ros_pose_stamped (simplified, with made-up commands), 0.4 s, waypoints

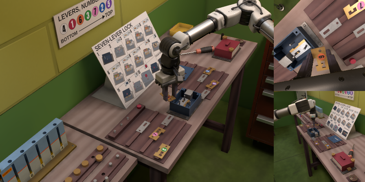R 696 173 73, -1 0 -100, 32 95 -1, 33. Base. Camera 107 1068 882, 52 -61 -59, -78 -63 -4
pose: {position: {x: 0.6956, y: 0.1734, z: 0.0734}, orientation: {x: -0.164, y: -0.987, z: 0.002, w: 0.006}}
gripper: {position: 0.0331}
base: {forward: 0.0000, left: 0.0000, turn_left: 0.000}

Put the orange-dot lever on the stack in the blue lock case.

pose: {position: {x: 0.6764, y: 0.1447, z: 0.0681}, orientation: {x: -0.551, y: -0.835, z: 0.003, w: 0.008}}
gripper: {position: 0.0000}
